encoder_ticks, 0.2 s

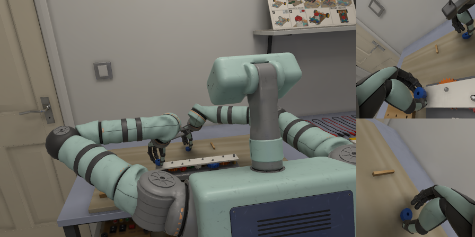R joints 111 22 -81 59 -131 73 -147, 683 75 872, 0 0 -100, 97 26 0, 34, tips 12 16 104, 20 62 105, 6 62 105. L joints 105 80 -70 138 114 -125 158, 472 220 927, 4 -4 -100, -83 -55 -2, 19, tips 13 -23 104, 20 -55 105, 5 -54 105. Torso joints 125. Base. Camera -299 228 1382, 93 -11 -36, -14 -99 -6
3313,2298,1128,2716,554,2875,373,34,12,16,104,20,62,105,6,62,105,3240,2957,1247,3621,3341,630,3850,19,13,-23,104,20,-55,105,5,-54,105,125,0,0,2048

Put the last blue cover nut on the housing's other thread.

3300,2294,1120,2720,540,2861,395,24,12,21,104,20,58,105,6,57,105,3237,2957,1246,3623,3339,632,3850,20,13,-22,104,20,-56,105,5,-55,105,125,0,0,2048
